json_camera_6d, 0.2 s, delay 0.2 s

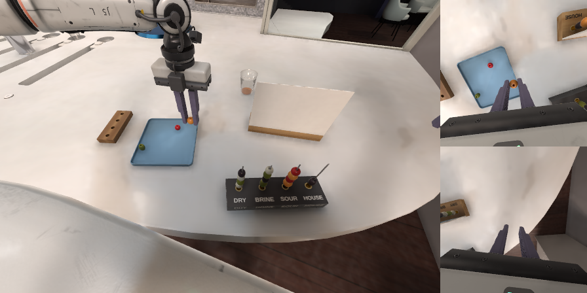R 552 -52 388, 0 63 77, 83 43 -35, 30. L -90 -83 496, 0 63 78, 98 17 -13, 23. Base. Head 20 51. Camera 444, 0 -63 -77
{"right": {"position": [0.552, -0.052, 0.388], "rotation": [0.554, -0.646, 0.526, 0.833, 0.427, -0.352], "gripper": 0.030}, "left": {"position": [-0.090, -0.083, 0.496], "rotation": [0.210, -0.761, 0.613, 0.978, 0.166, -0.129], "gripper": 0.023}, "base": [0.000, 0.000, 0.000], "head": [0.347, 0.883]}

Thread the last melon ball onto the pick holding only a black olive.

{"right": {"position": [0.552, -0.052, 0.388], "rotation": [0.554, -0.646, 0.526, 0.833, 0.428, -0.351], "gripper": 0.030}, "left": {"position": [-0.002, -0.062, 0.447], "rotation": [0.291, -0.744, 0.602, 0.957, 0.224, -0.185], "gripper": 0.017}, "base": [0.000, 0.000, 0.000], "head": [0.346, 0.883]}
